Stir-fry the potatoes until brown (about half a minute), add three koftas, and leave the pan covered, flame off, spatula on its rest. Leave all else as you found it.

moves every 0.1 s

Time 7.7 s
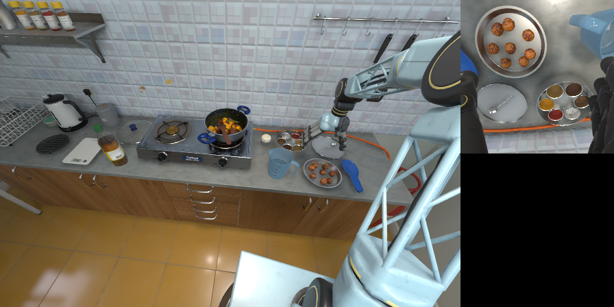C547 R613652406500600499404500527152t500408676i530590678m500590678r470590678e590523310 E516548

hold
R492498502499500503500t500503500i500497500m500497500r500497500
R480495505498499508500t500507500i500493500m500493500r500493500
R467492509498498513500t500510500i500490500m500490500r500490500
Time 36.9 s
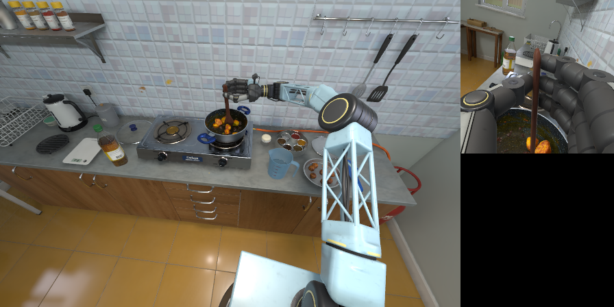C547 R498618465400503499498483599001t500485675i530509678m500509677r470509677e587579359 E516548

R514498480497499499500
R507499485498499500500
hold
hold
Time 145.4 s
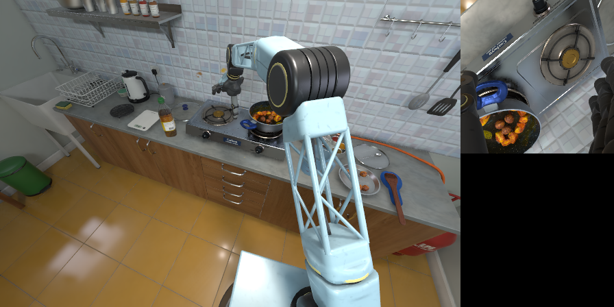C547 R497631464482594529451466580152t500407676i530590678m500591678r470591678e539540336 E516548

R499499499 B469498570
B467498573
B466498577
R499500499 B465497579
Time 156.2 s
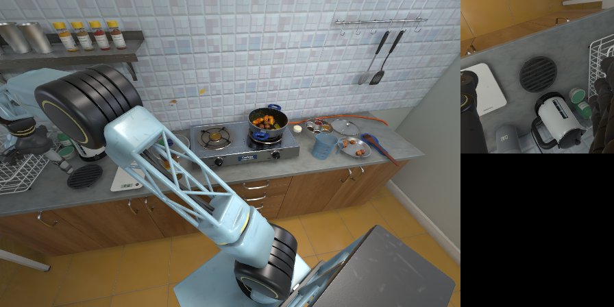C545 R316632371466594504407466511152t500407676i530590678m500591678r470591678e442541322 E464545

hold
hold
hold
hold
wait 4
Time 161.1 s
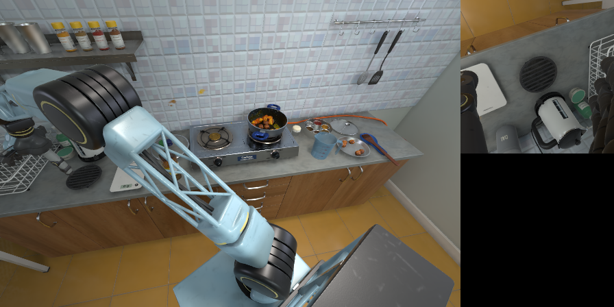C545 R316632370466594504407466511152t500407676i530590678m500591678r470591678e442540322 E464545

hold
hold
hold
hold
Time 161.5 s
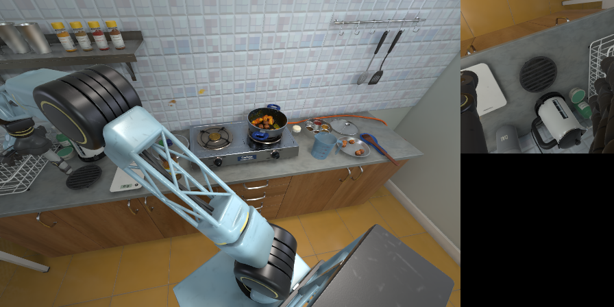C545 R316632370466594504407466511152t500407676i530590678m500591678r470591678e442540322 E464545

hold
hold
hold
hold
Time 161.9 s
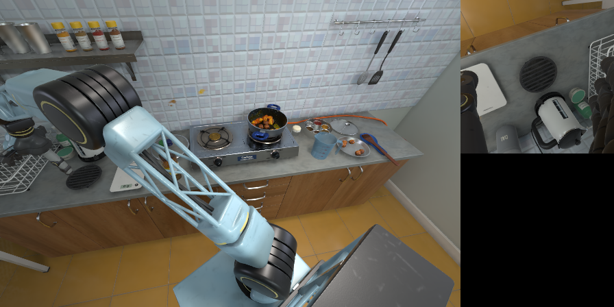C545 R316632370466594504407466511152t500407676i530590678m500591678r470591678e442540322 E464545

hold
hold
hold
hold
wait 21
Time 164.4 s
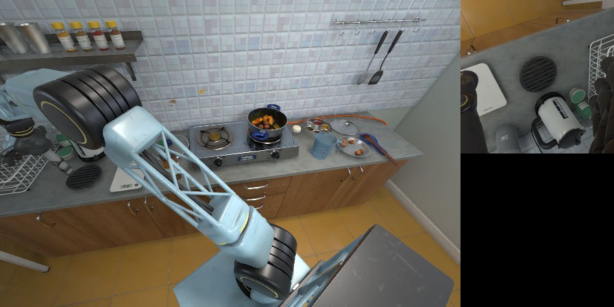C545 R316632370466594504407466511152t500407676i530590678m500591678r470591678e442540322 E464545

hold
hold
hold
hold
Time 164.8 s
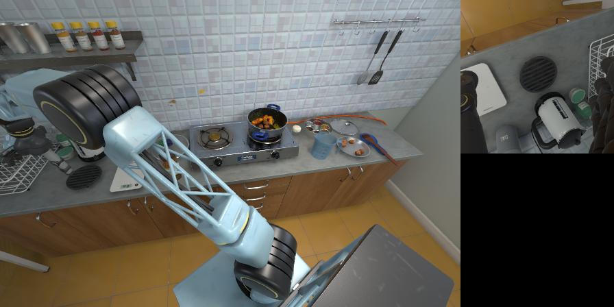C545 R316632370466594504407466511152t500407676i530590678m500591678r470591678e442540322 E464545

hold
hold
hold
hold
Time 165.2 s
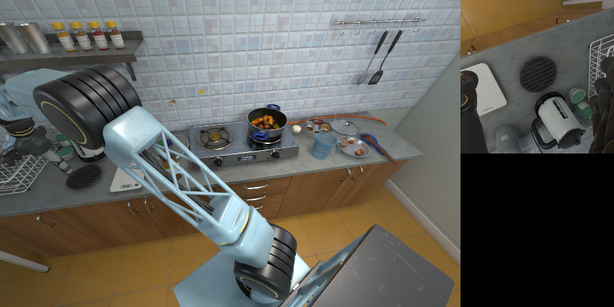C545 R316632370466594504407466511152t500407676i530590678m500591678r470591678e442540322 E464545

hold
hold
hold
hold
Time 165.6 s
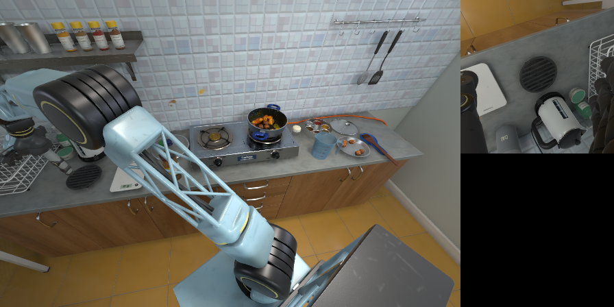C545 R316632370466594504407466511152t500407676i530590678m500591678r470591678e442540322 E464545

hold
hold
hold
hold
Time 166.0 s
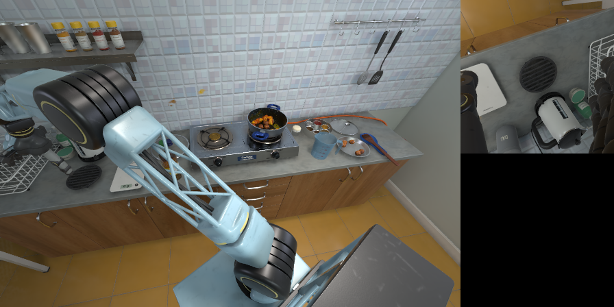C545 R316632370466594504407466511152t500407676i530590678m500591678r470591678e442540322 E464545

hold
hold
hold
hold
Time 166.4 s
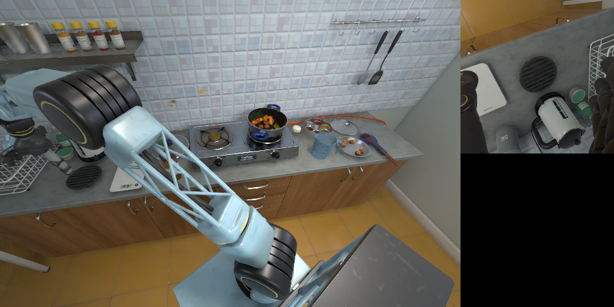C545 R316632370466594504407466511152t500407676i530590678m500591678r470591678e442540322 E464545

hold
hold
hold
hold
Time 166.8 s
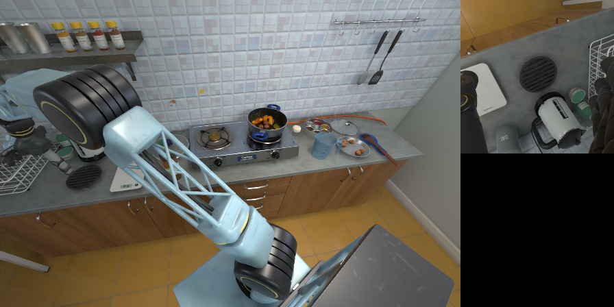C545 R316632370466594504407466511152t500407676i530590678m500591678r470591678e442540322 E464545

hold
hold
hold
hold
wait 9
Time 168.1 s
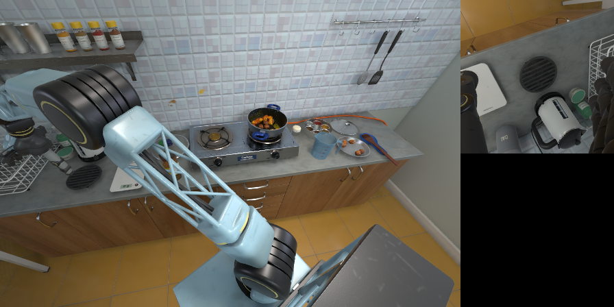C545 R316632370466594504407466511152t500407676i530590678m500591678r470591678e442540322 E464545

hold
hold
hold
hold
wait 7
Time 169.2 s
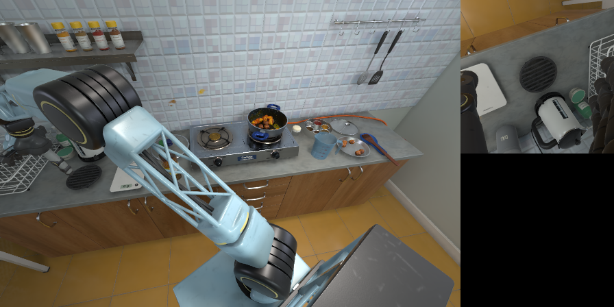C545 R316632370466594504407466511152t500407676i530590678m500591678r470591678e442540322 E464545

hold
hold
hold
hold
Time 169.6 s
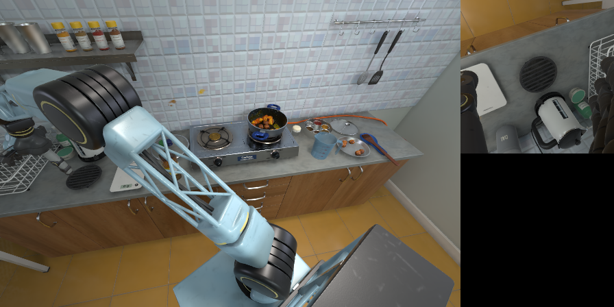C545 R316632370466594504407466511152t500407676i530590678m500591678r470591678e442540322 E464545

hold
hold
hold
hold
R509503512501498499500t500502500i500497500m500497500r500497500
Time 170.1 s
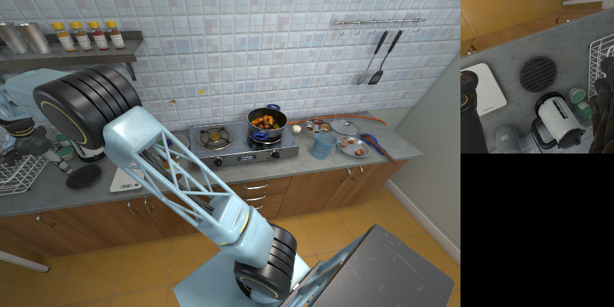C545 R316632370466594504407466511152t500407676i530590678m500591678r470591678e442540322 E464545

R520507524502496498500t500506500i500494500m500494500r500493500
R529509536503495498500t500509500i500491500m500491500r500491500
R533511541503493497500t500510500i500490500m500491500r500490500
R534512543503493497500t500510500i500490500m500490500r500490500
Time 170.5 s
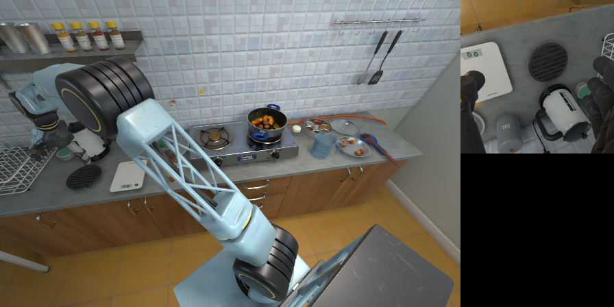C545 R328637386469595506405469501138t500418676i530579678m500579679r470579678e446539328 E464545

R534513544503493497500t500508500i500490500m500490500r500490500
R535511544504493497500t500507500i500490500m500490500r500490500
R535512543504493496500t500506499i500489500m500490499r500489500
R534512543503493496500t500507499i500489500m500490499r500489500
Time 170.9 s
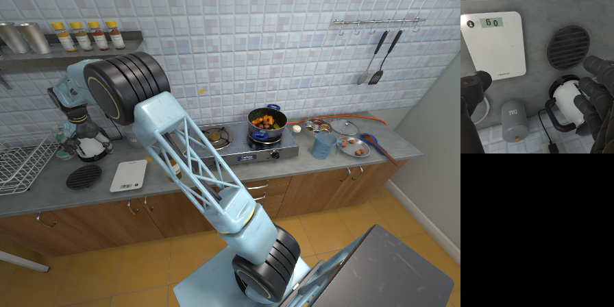C545 R343642404473596507404474489116t500427676i530566678m500566678r470565678e452539337 E464545

R534512544503494496500t500507500i500489500m500489500r500489500
R535512544504494497500t500508500i500489500m500489500r500489500
R535512543504493497500t500509500i500489500m500489500r500489500
R534512543504493497500t500510500i500488500m500489500r500489500
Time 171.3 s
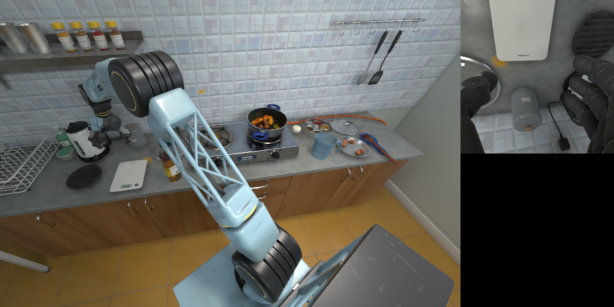C545 R357647423477597510405479478095t500435676i530552678m500553678r470552678e457541346 E464545

R534512544504493497500t500510500i500488500m500489500r500488500e508507518
R534512543504493497500t500510500i500488500m500488500r500488500
R534512542503493496500t500510500i500495500m500495500r500495500
R535513544503494496500t500510500i500496500m500495500r500495500
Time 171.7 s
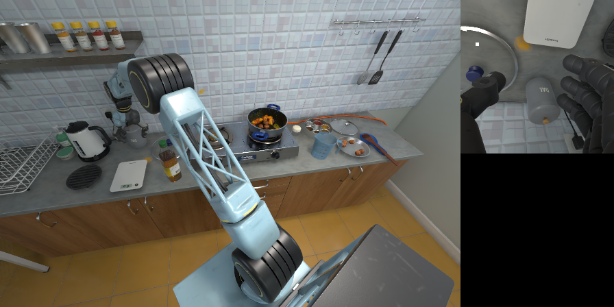C545 R372652441480597512407485467073t500446676i530541678m500542678r470541678e461544355 E464545

R535514544504494497500t500510500m500496500
R534516542504493497500t500511500i500498500
R533520540504493497500t500501500i500498500m500499500r500498500
R531526538504493497500t500501500i500498500m500498500
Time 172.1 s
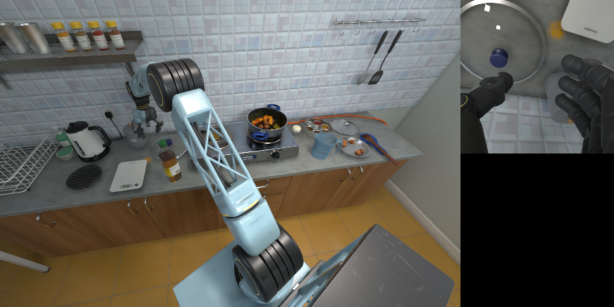C545 R386661459483597515410491457061t500455676i530539678m500539678r470538678e466550364 E464545

R529531536505493496500t500503500i500499500m500499500r500500499
R527535534505493496500t500502500r500499500
R523538530504493497500t500503500i500499500
R519534523503494498500t500503499i500501500r500501500
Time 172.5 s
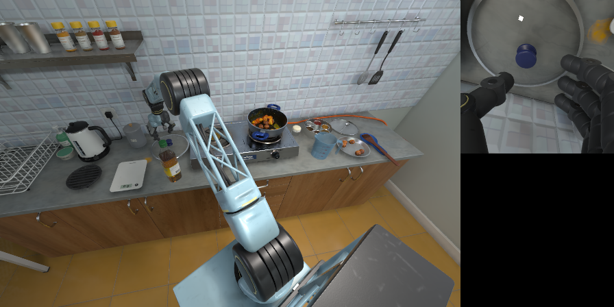C545 R397676473486597519415498448059t500457676i530538678m500538678r470538678e469559374 E464545

R513525516503496498500r500501500
R506513508
R502505502t500501500
hold
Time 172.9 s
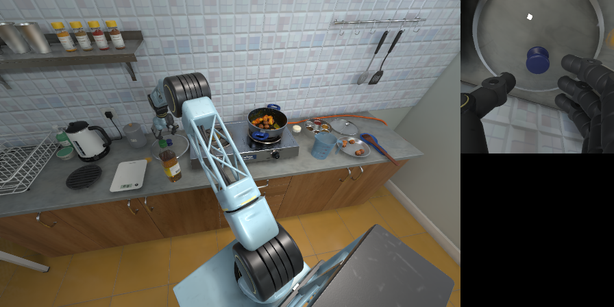C545 R400681476487597520416500445056t500459676i530539678m500538678r470538678e469563377 E464545

hold
hold
hold
hold
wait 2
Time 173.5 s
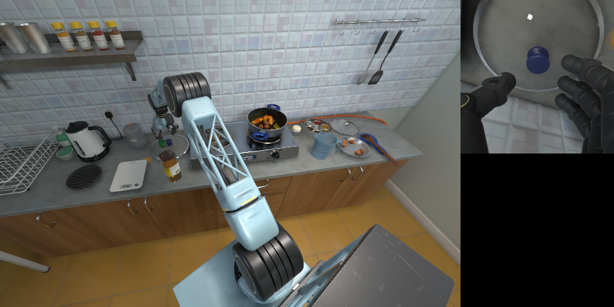C545 R400681476487597520416500446056t500459676i530539678m500538678r470538678e469563377 E464545

hold
hold
hold
hold
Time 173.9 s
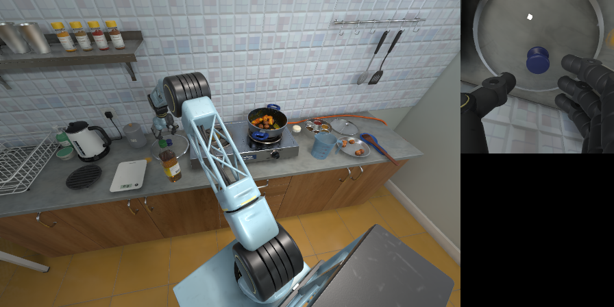C545 R400681476487597520416500446056t500459676i530539678m500538678r470538678e469563377 E464545

hold
hold
hold
hold
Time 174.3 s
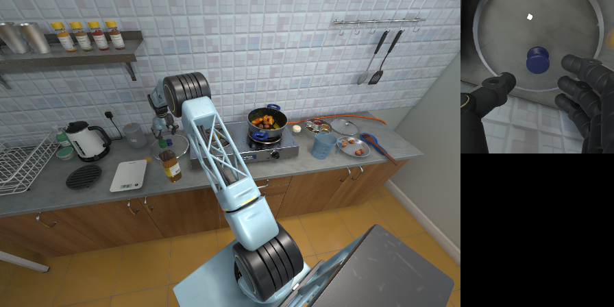C545 R400681476487597520416500446056t500459676i530539678m500538678r470538678e469563377 E464545

hold
hold
hold
R497513503
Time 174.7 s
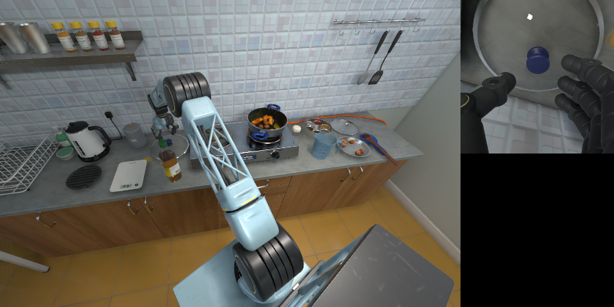C545 R400681476487597520416500446056t500459676i530539678m500538678r470538678e469563377 E464545

R495526506
R496534506
R499531503
R500524500
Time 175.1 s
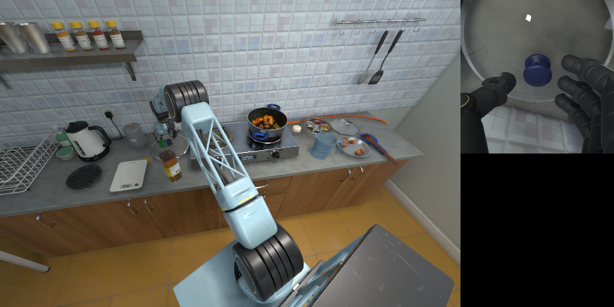C545 R398693478487597520416500446056t500459676i530539678m500538678r470538678e466571381 E464545

R500519500
R500510500
hold
R501501500
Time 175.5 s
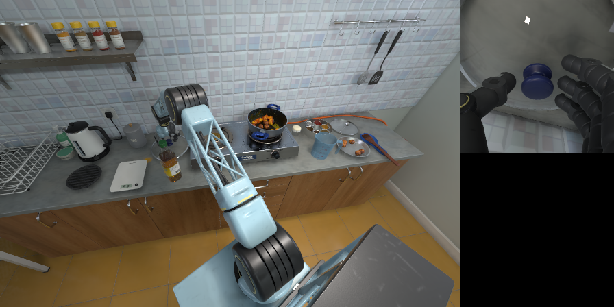C545 R398697478487597520416500446056t500459676i530539678m500538678r470538678e466573382 E464545

Rt500502500i500498500m500498500r500498500
Rt500505500i500495500m500495500r500495500
R500501500m500495500
Rt500505500i500495500m500495500r500495500
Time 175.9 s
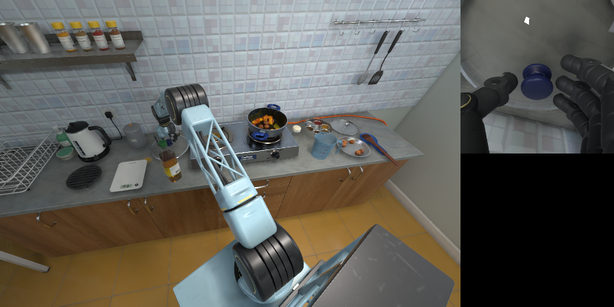C545 R398697478487597520416500446049t500462676i530537678m500535678r470535678e466573382 E464545

Rt500505500i500495500m500495500r500495500
Rt500505500i500495500m500495500r500495500
Rt500505500i500495500m500495500r500495500
Rt500505500i500495500m500495500r500495500
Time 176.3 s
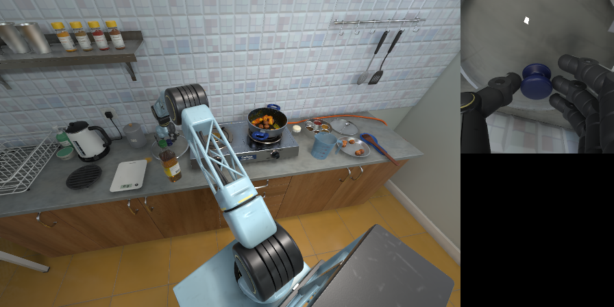C545 R398697478487597520416500446039t500467676i530535678m500529678r470529678e466573382 E464545

Rt500499500i500495500m500495500r500495500
Rt500499500i500495500m500499500r500495500
Ri500495500r500495500
Ri500495500m500501500r500495500
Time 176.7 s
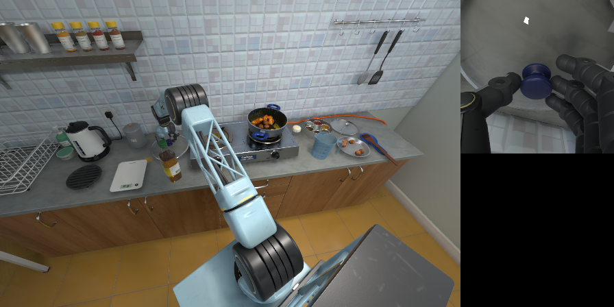C545 R398697478487597520416500446037t500467676i530532678m500527678r470523678e466573382 E464545

Ri500495500r500495500
Ri500495500r500495500
Ri500495500r500495500
Ri500499500r500495500
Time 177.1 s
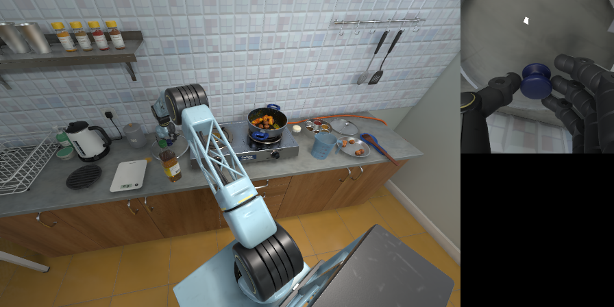C545 R398697478487597520416500446038t500467676i530530678m500528678r470517678e466573382 E464545

Rr500495500
Rr500495500
Rt500505499i500497499m500497499r500498499
Rt500514496i500492498m500492498r500494497
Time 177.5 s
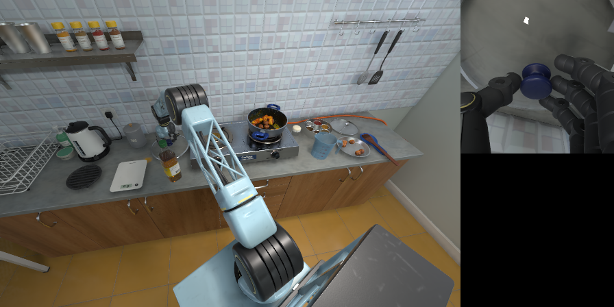C545 R398697478487597520416500446036t500468676i530530678m500527678r470514678e466573382 E464545

Rt500523492i500487497m500488496r500490495
Rt500524491i500485496m500488496r500489495
Ri500492499m500486496r500487495
Rt500519494i500500501
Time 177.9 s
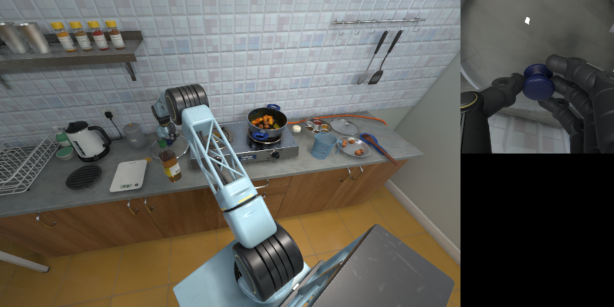C545 R398698478487597520416500446030t500472675i530519675m500526678r470513677e466574382 E464545

Rt500520493m500485496
Rt500521493i500500501r500487495
Rt500516495i500502502m500487496r500489496
Rt500515495r500490496
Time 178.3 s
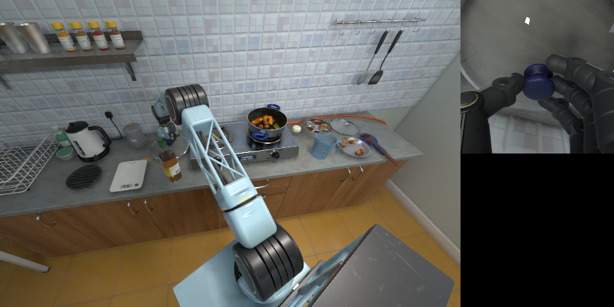C545 R398698478487597520416500446031t500472675i530519675m500526678r470513677e466574382 E464545

Rt500514496i500504502m500488497
hold
hold
hold
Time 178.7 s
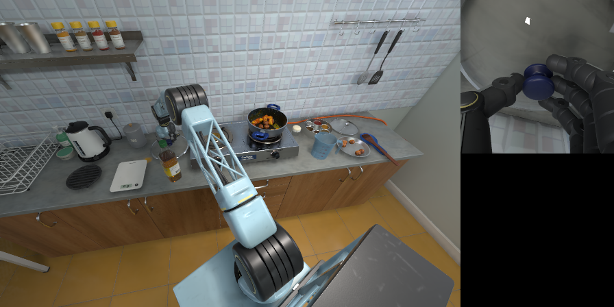C545 R398698478487597520416500446031t500472675i530520676m500526678r470513677e466574382 E464545

hold
hold
hold
R500489500
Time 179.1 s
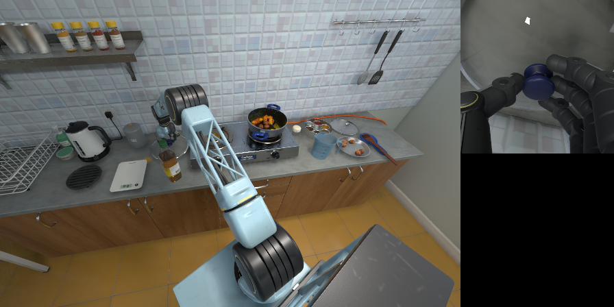C545 R398698478487597520416500446031t500472675i530520676m500526678r470513677e466574382 E464545

R500477500
R500462500501502501500t500515495i500501501m500486495
R500454499500503500500t500518494i500498500m500485495r500488496
R500447500500505500500t500520492i500497499m500484494r500487495e500476485
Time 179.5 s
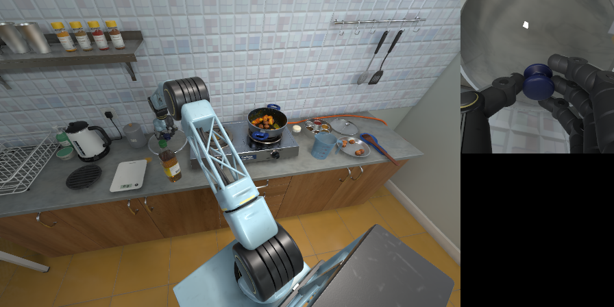C545 R398682478488597520415500448031t500472675i530521677m500526678r470513678e467567379 E464545

R501443500500506500500t500521492i500497499m500483494
R509443500500507500500t500522492i500497500m500481494r500485495
R520448503500507500500r500485494
R535460505500507500500
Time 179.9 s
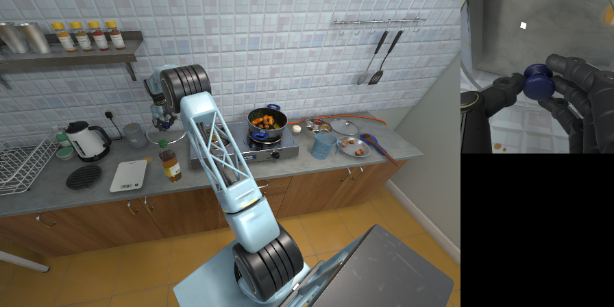C545 R404660479489597522410500457030t500473675i530519677m500526678r470512678e470556373 E464545

R546471506500507500500
R553478506500506500500
R554481507500506500500
R554482506500506500500
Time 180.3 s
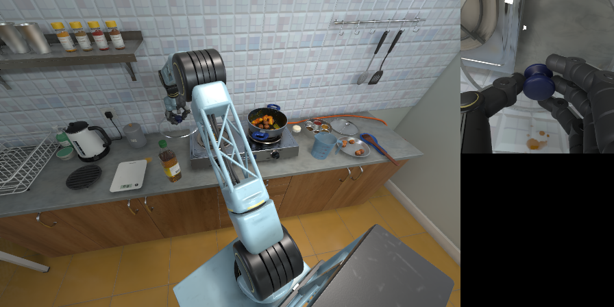C545 R426652481491597523406500466030t500473675i530519677m500527679r470512678e481546370 E464545

R554482506500506500500
R554481507500506499500
R554482507499506499500
R554484507499506500500
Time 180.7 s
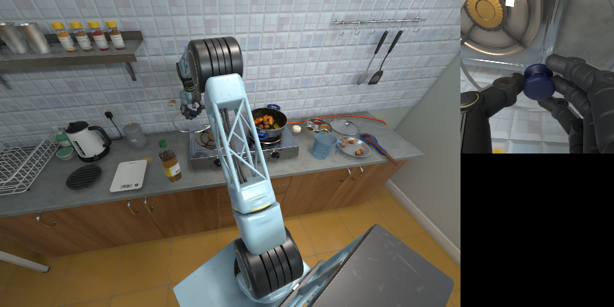C545 R449645484494597523403500474030t500473675i530519677m500527679r470512678e492539367 E464545

R555485506500506500500
R555486506500507500500i500499500m500480493
R554488506500507500500
R555492507500506499500e517494498
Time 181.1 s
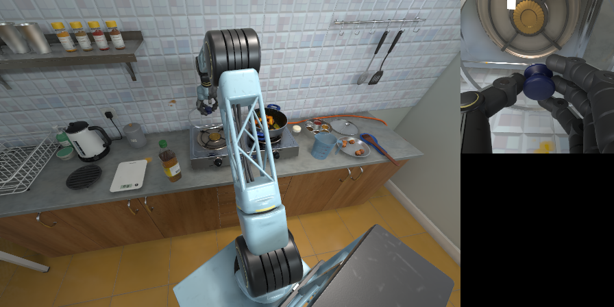C545 R472641487495597524401499483030t500473675i530519677m500527679r470512678e502534365 E464545

R557493507500506499500e516496499
R556495507500506500500
R556496507500506500500
R557497507500506499500
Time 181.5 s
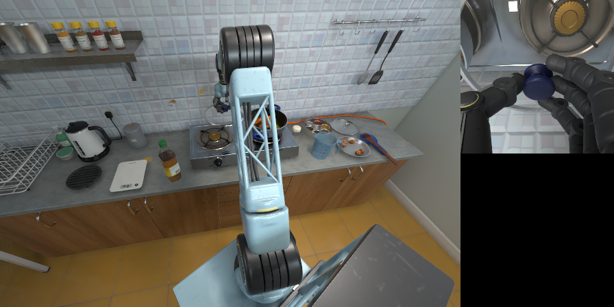C545 R496639490498597524400500492030t500473675i530519677m500527679r470512678e510533366 E464545

R556498507500506499500
R555498506500506500500
R556498507500507500500
R556498507501507500500
